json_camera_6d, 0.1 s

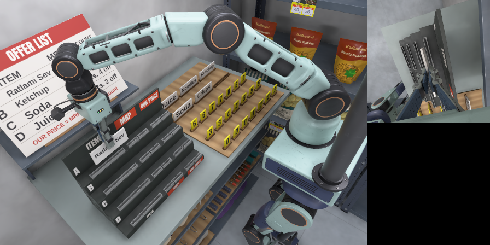R -231 58 798, 11 70 70, -76 -40 52, 4. Base. Camera 847, -10 -70 -70
{"arm": {"position": [-0.231, 0.058, 0.798], "rotation": [-0.645, 0.587, -0.490, -0.757, -0.399, 0.518], "gripper": 0.004}, "base": [0.000, 0.000, 0.000]}

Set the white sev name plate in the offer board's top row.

{"arm": {"position": [-0.246, 0.076, 0.792], "rotation": [-0.645, 0.582, -0.495, -0.757, -0.403, 0.514], "gripper": 0.000}, "base": [0.000, 0.000, 0.000]}
